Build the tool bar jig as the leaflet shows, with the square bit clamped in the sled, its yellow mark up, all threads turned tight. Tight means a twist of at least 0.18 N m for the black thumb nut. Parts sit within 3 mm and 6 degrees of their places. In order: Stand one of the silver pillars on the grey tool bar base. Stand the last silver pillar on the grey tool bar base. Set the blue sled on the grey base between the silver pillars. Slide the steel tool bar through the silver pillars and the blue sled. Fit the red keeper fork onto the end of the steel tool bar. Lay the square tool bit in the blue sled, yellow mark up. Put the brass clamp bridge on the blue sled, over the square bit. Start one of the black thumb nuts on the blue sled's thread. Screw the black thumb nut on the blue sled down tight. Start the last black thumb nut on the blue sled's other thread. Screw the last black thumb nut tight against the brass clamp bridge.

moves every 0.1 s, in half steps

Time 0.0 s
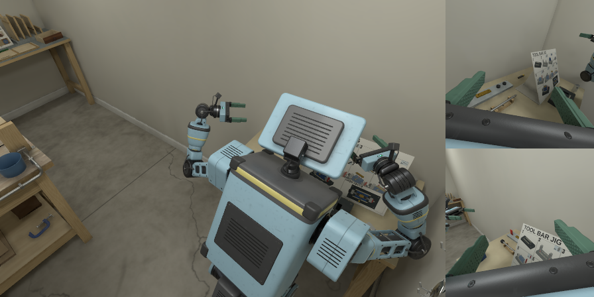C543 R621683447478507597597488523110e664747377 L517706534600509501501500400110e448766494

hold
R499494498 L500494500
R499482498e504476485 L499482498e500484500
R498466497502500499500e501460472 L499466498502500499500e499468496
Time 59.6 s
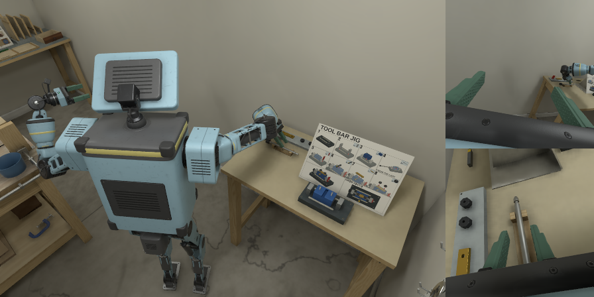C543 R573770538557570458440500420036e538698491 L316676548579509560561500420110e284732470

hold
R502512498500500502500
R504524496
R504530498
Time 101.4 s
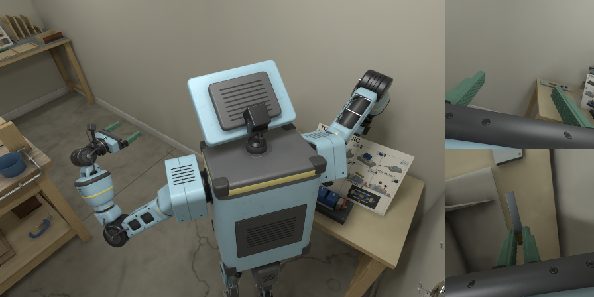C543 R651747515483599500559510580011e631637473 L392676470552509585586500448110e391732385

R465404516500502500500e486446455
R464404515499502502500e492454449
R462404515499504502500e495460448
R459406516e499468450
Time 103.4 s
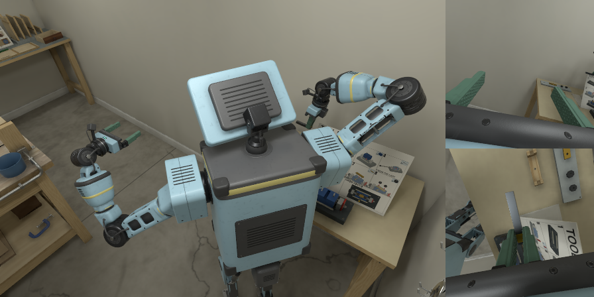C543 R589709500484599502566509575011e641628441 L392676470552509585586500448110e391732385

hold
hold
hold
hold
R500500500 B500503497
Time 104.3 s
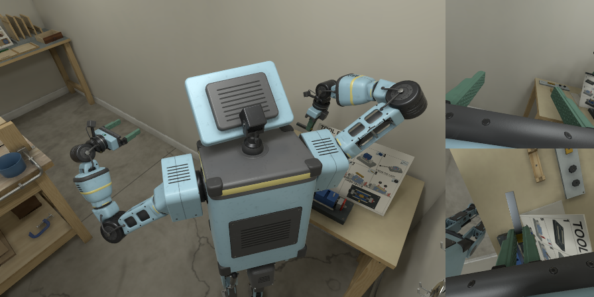C543 R589709496484599503569510572011e638628434 L391675475556509583583500444110e386732390

B500525466
B500528461
B500531457
B500533453
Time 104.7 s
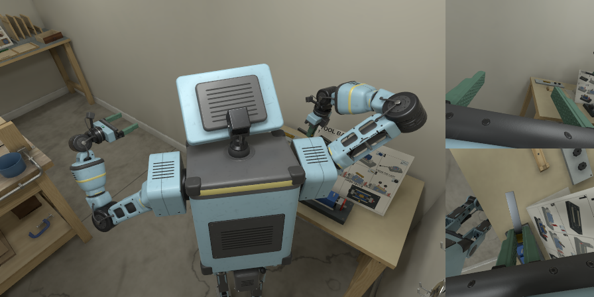C543 R587709484484599505577510563011e628628417 L388676486565509576576500435110e373732403

B500535451
B500536450
B500536449
B500536449
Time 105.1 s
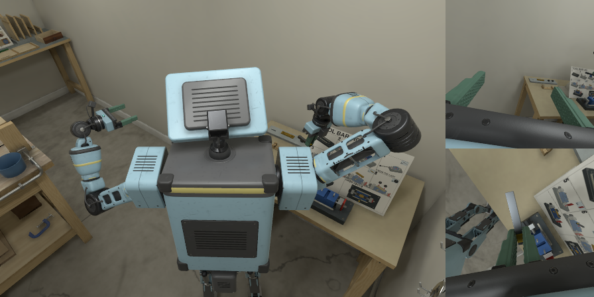C543 R582709469485599507586510550011e613628396 L386676502576509565565500424110e358732422

B500535450
B500534452
B500532455
B500529459
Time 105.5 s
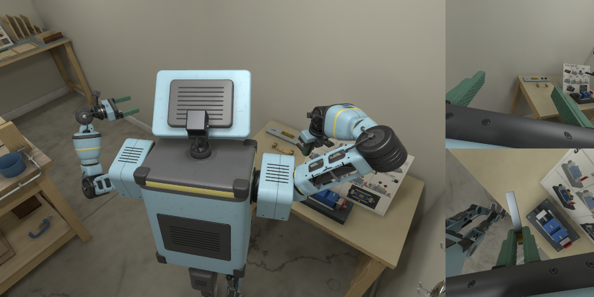C543 R576709456486599509592509537011e595628379 L387676517585509552553500415110e347732442

B500526464
B499522469
B499518474
B500514480
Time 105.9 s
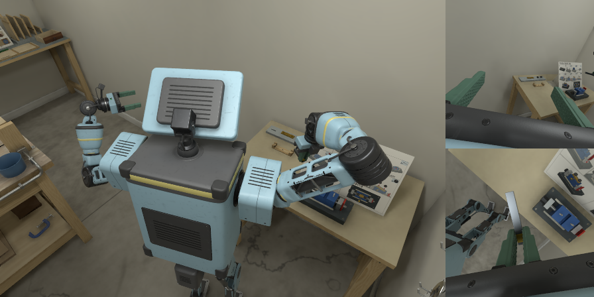C543 R570709447487599510596509528011e582628369 L388676528589509544544500410110e342732457

B500509487
hold
hold
hold
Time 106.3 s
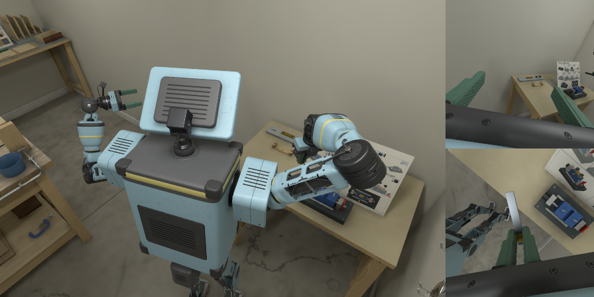C543 R569709446488599511596509526011e579628367 L389676530590509542542500409110e341732460

hold
hold
R512510498500506500500
R529522492500512498500
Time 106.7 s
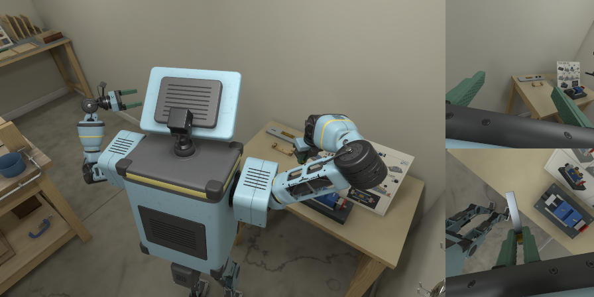C543 R570710445488599511597510524011e579629367 L389676530590508542542500409110e341732460

R548534486502520498500
R560544485502528498500
R564548484501534496500
R565548486501536494500
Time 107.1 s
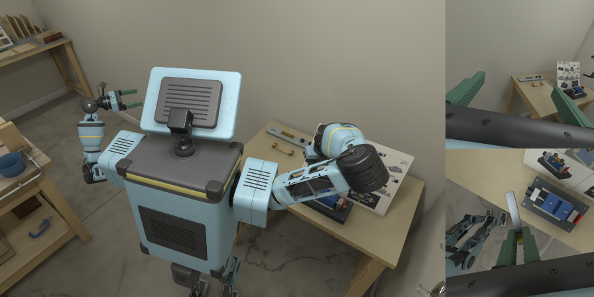C543 R582719442492599514600508504011e581630366 L389676530590509542542500409110e341732460

R561548487499536496500
R557552488499538496500
R549558488499538496500
R540562485501536494500e505494542
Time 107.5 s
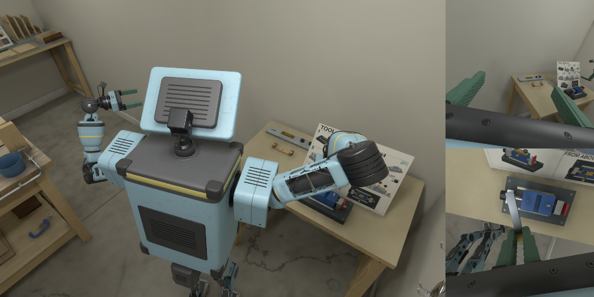C543 R594731440499599514597505475011e582630371 L389676530590509542542500409110e341732460

R532568485501536494500e505494554
R521572485499536496500e514506556
R516576486499534496500e522518555
R510574490499530496500e524526554
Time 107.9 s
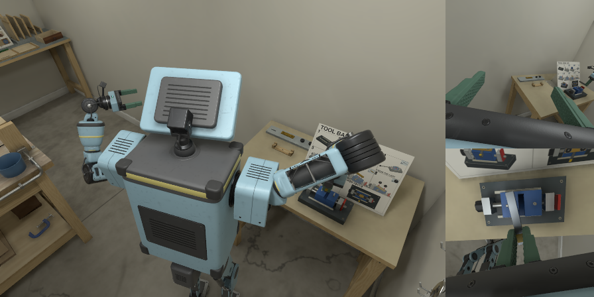C543 R600747436506599513587501450011e586632383 L389675530590509542542500409110e341732460

R503560493500522498500e521528543
R499542496500514500500e516524527
R500524500500508500500
R500516500
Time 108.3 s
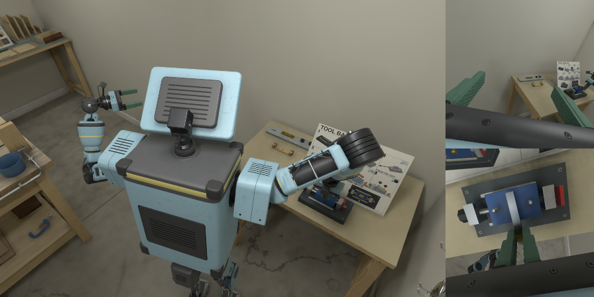C543 R600758435508599511580500440011e589637390 L389676530590509542542500409110e341732460

hold
hold
hold
hold
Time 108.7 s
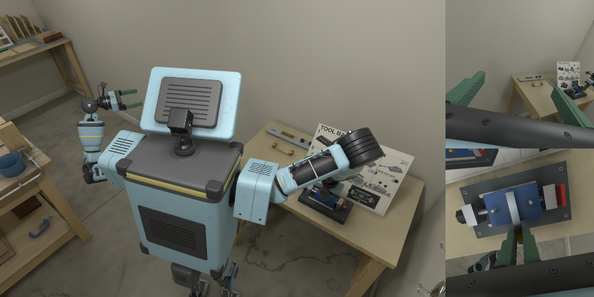C543 R600758435508599511580500440011e590637390 L389675530590509542542500409110e341732460

R500500500500500502500
R498502500501500506500
R498504500502500510500
R498504498502500510500
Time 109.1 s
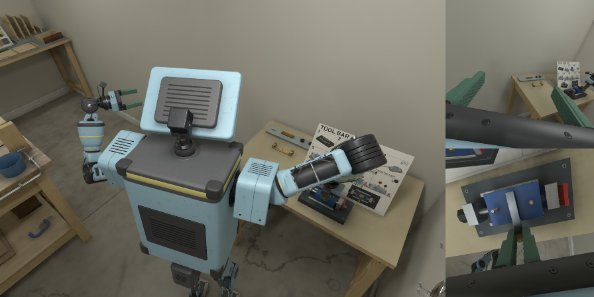C543 R600759435503599512580505440011e591640387 L389676530590509542542500409110e341732460

R496502499502502510500
R496502501500502508500
R498504500499500504500
R498504500
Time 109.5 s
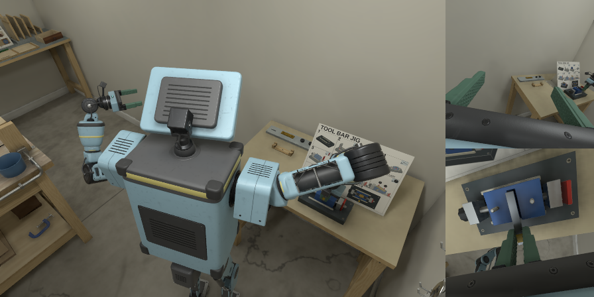C543 R599760435498599512579509439011e593643382 L389676530590509542542500409110e341732460

R500504500
R500504500
R502504500
R502502498
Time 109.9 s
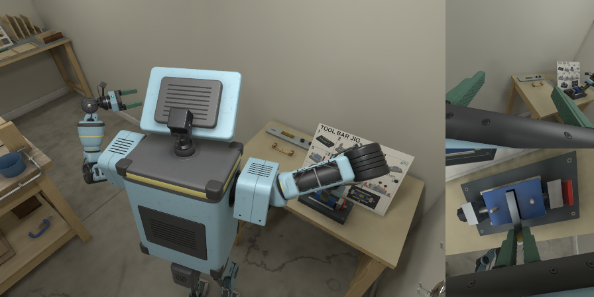C543 R599760435499599513579509439011e593644383 L389676530590509542542500409110e341732460

R504504497
R504504497
R504504499499500496500
R500504502498500490500
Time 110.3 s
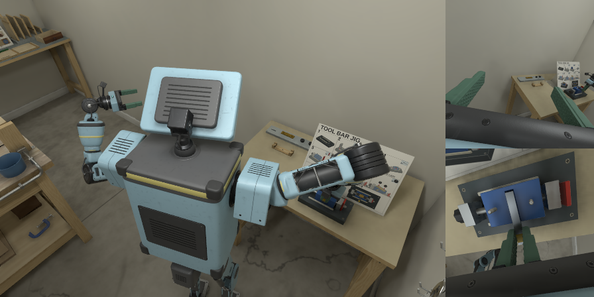C543 R600761435501599512579507439011e594644384 L389675530590509542542500409110e341732460

R498506502497500486500
R496506503498500488500e489484545
R496504503499500494500
R498500500
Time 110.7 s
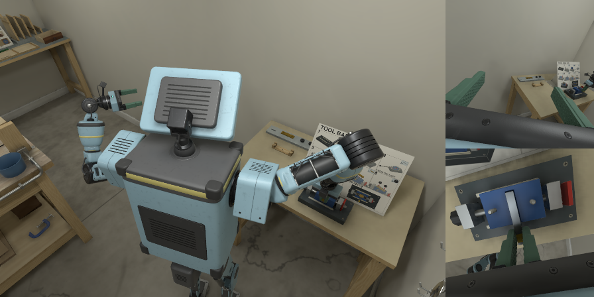C543 R599763435507599510579500439011e591640392 L389675530590509542542500409110e341732460

hold
hold
R500502502
R503506504
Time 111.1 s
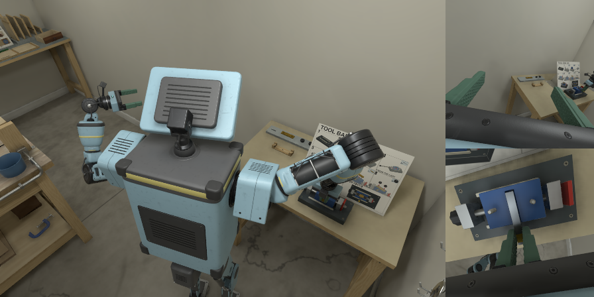C543 R600763435507599510579501439011e592640392 L389676530590509542542500409110e341732460

R502506502
R502504502
hold
hold
hold
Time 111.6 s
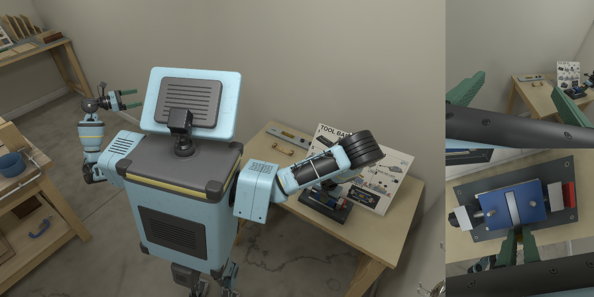C543 R600764436507599510579501439011e592641393 L389676530590509542542500409110e341732460

R500500500500500500523
hold
hold
hold
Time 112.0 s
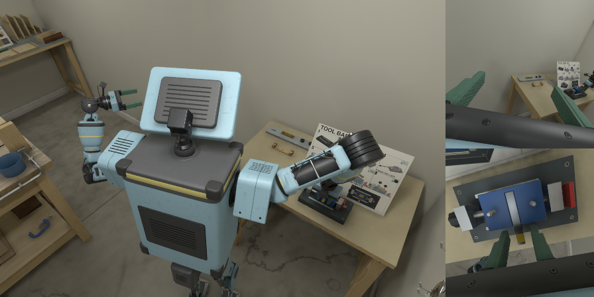C543 R600764436507599510579501439034e592641393 L389676530590509542542500409110e341732460

hold
hold
R498492498
R497476496
R491462508
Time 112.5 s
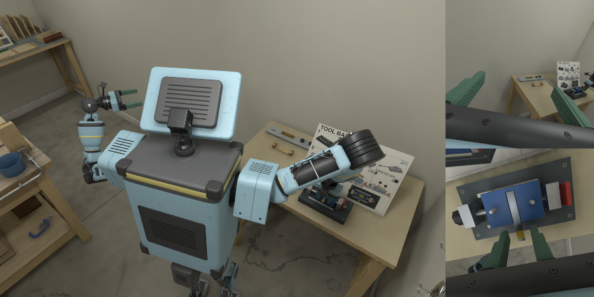C543 R600760436507599510579501439034e591639391 L389676530590509542542500409110e341732460

R481452528
R471442549
R464436563500500500500e489482494
R460432570e493492497
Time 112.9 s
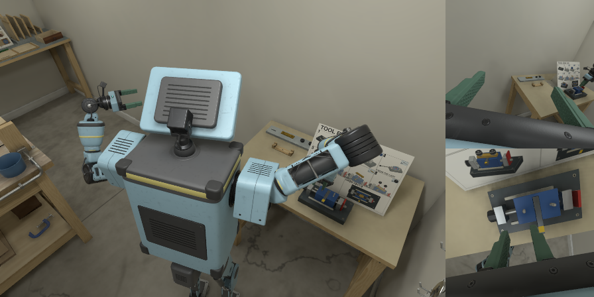C543 R593747447508599510580500439034e588634390 L389676530590509542542500409110e341732460

R456432573e502500498
R454432573502500500500e497496513
R454432573505500497500e494494520
R453434575511498494500e497498517
